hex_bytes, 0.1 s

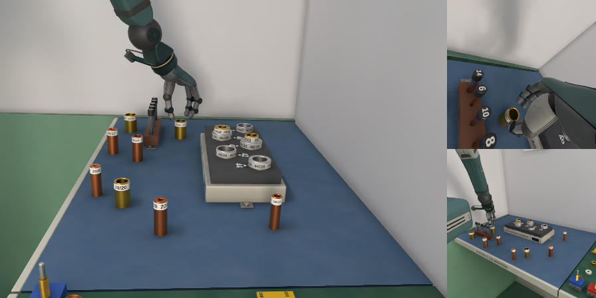R -100 288 1053, 0 100 0, 75 1 67, 40, tips 15 20 124, 24 74 125, 6 74 125. Camera 356, 2 34 94, 100 -5 0

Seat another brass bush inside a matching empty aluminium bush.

800801838800800800967800800800800800800800800800
